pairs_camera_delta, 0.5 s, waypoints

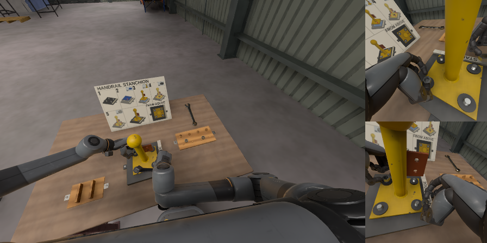R -126 211 617, -37 56 74, 23 -72 65, 6, tips 16 29 108, 25 58 110, 6 45 64, -13 42 57. L -264 171 675, 34 73 59, -39 68 -62, 12, tips 17 -26 108, 26 -66 109, 6 -44 75, -13 -40 66. Base. Camera 1524, 0 -64 -77

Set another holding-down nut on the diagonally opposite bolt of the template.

R: position x=-4 y=-1 z=+2 rotation rx=-0.1 ry=-0.2 rz=+0.2 grip=-6 thumb thumb_x=+1 thumb_y=+6 thumb_z=-2 index index_x=-1 index_y=-8 index_z=-4 middle middle_x=+0 middle_y=+0 middle_z=+1 ring ring_x=+0 ring_y=-1 ring_z=+0 | L: position x=+1 y=+0 z=+0 grip=+1 thumb thumb_x=+0 thumb_y=+0 thumb_z=+0 index index_x=+0 index_y=+0 index_z=+0 middle middle_x=+0 middle_y=+0 middle_z=+0 ring ring_x=+0 ring_y=+0 ring_z=+0 | base forward=+0 left=+0 turn_left=+0.0
